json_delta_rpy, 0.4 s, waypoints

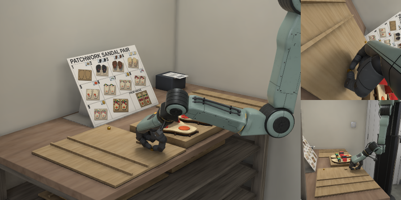R 530 -57 12, -15 -31 -94, 82 -58 6, 0, tips 22 41 128, 25 67 130, 8 52 87, -13 48 77. Base. Camera 491 1506 673, 3 -96 -29, -100 -3 1

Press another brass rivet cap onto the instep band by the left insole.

{"arm": {"position": {"x": -0.9, "y": -6.3, "z": 17.8}, "thumb": {"thumb_x": 1.0, "thumb_y": 9.5, "thumb_z": -3.8}, "index": {"index_x": 1.6, "index_y": -9.6, "index_z": -4.3}, "middle": {"middle_x": 0.0, "middle_y": 0.3, "middle_z": -6.5}, "ring": {"ring_x": 0.0, "ring_y": 0.5, "ring_z": -4.9}}}
